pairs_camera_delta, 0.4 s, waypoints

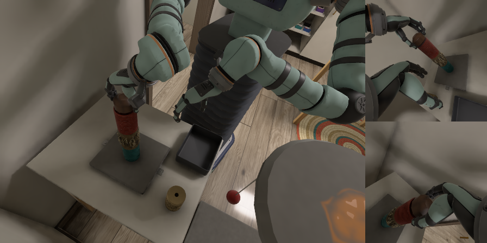R -145 -48 470, -14 59 79, -85 -48 21, 56, tips 13 5 105, 18 73 105, 4 74 106. L 21 -25 527, -14 59 79, 88 -29 38, 70, tips 13 2 105, 18 -81 105, 4 -80 105. Base. Camera 672, 15 -59 -79

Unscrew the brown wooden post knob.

R: position x=+0 y=+0 z=+0 rotation rx=+0.1 ry=-1.4 rz=-1.3 grip=-11 thumb thumb_x=+0 thumb_y=+6 thumb_z=+0 index index_x=+0 index_y=-6 index_z=+0 middle middle_x=+0 middle_y=-6 middle_z=+0 | L: position x=+0 y=+0 z=+0 grip=+1 thumb thumb_x=+0 thumb_y=+0 thumb_z=-1 index index_x=+0 index_y=+0 index_z=-1 middle middle_x=+0 middle_y=+0 middle_z=-1 | base forward=+0 left=+0 turn_left=+0.0
